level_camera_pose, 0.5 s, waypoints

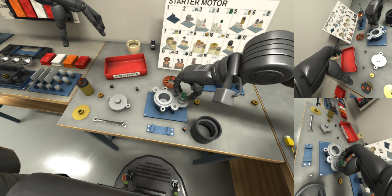R 122 337 231, 0 100 1, -73 -1 68, 24, tips 15 28 125, 23 66 126, 6 66 126, -10 41 63, -22 40 56. L -204 201 363, 0 100 0, -86 0 -51, 96, tips 15 12 123, 21 -106 124, 4 -106 125, -13 -107 122, -28 -104 102. Base. Camera 1264, -2 84 54, 100 3 0
R530584308500600501427499568024t500500500i500500500m500500500r500500500l500500500 L449550341500600500414500449096t500500500i500500500m500500500r500500500l500500500 B500500500

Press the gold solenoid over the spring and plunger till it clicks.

R531580308500600500427500568023t500499500m500501500r500499502l500501501 B500500501
